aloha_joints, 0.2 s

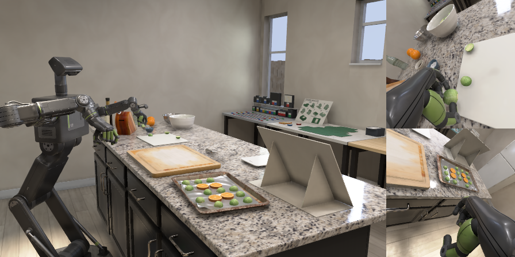R joints 115 74 -101 129 -108 75 -122, 426 -276 176, 0 -1 -100, 100 0 0, 30, tips 16 16 107, 16 78 108, 6 44 74, -10 40 66, -21 39 60. L joints 127 123 -109 107 42 -90 60, 218 684 85, 0 -1 -100, -17 -99 1, 18, tips 17 -23 107, 17 -68 108, 7 -44 66, -10 -41 60, -21 -40 54. Torso joints 453. Base. Camera 1163 -1647 534, -23 96 -18, 97 23 0
[2.208, 2.146, -1.901, 1.876, 0.738, -1.576, 1.053, 0.19, 0.017, -0.023, 0.107, 0.017, -0.068, 0.108, 0.007, -0.044, 0.066, -0.010, -0.041, 0.060, -0.021, -0.040, 0.054, 2.005, 1.288, -1.768, 2.253, -1.882, 1.310, -2.132, 0.31, 0.016, 0.016, 0.107, 0.016, 0.078, 0.108, 0.006, 0.044, 0.074, -0.010, 0.040, 0.066, -0.021, 0.039, 0.060, 0.453, 0.000, 0.000, 0.000]

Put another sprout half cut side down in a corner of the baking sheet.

[2.203, 2.132, -1.871, 1.877, 0.752, -1.603, 1.045, 0.16, 0.017, -0.025, 0.106, 0.018, -0.065, 0.107, 0.007, -0.044, 0.067, -0.010, -0.041, 0.060, -0.021, -0.040, 0.054, 2.005, 1.288, -1.768, 2.253, -1.882, 1.310, -2.132, 0.31, 0.016, 0.016, 0.107, 0.015, 0.078, 0.108, 0.006, 0.044, 0.074, -0.010, 0.040, 0.066, -0.022, 0.039, 0.059, 0.453, 0.000, 0.000, 0.000]
